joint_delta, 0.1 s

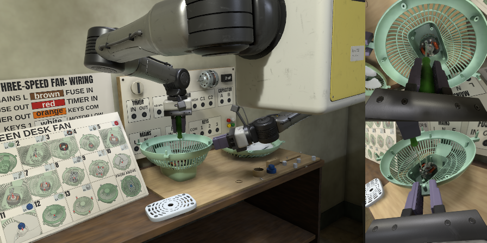R joints 39 55 -87 119 -48 -30 -79, 435 -139 133, 74 62 -26, 64 -76 0, 16. L joints 87 7 -107 82 90 -73 -146, 522 -41 191, 0 0 -100, 66 75 0, 19. Torso joints 430. Base. Camera -314 591 431, 77 -60 -20, -62 -78 -6

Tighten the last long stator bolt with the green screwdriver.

R499500500499498501501493 L496502505502493497782492
